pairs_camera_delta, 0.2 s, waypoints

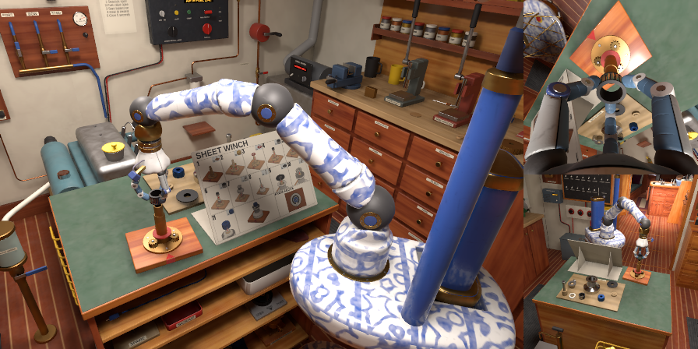R -298 57 1024, -4 85 53, -72 -39 58, 37, tips 0 -26 147, 24 13 146, -23 13 146. Base. Camera 793, 3 -85 -53

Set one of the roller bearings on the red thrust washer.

position x=-1 y=+17 z=+10 rotation rx=-1.0 ry=+0.2 rz=-0.3 grip=-15 thumb thumb_x=+0 thumb_y=+14 thumb_z=-5 index index_x=-15 index_y=-10 index_z=-7 middle middle_x=+16 middle_y=-9 middle_z=-7 | base forward=+0 left=+0 turn_left=+0.0
